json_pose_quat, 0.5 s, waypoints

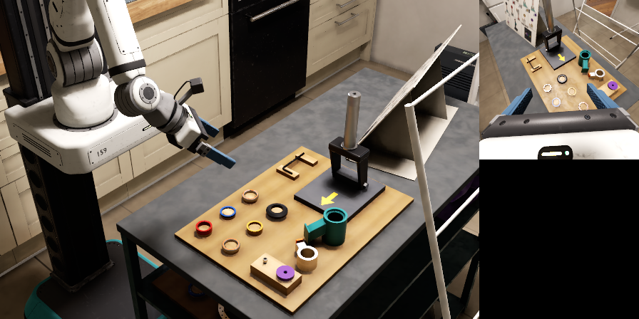R 505 38 236, 35 63 -69, 87 -50 -2, 110. Base. Camera 1266 -724 969, -55 60 -58, 74 67 -2
{"arm": {"position": [0.505, 0.038, 0.236], "rotation": [0.206, -0.798, -0.457, -0.334], "gripper": 0.110}, "base": [0.000, 0.000, 0.000]}

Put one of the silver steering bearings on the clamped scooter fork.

{"arm": {"position": [0.510, 0.034, 0.221], "rotation": [0.185, -0.817, -0.444, -0.318]}}
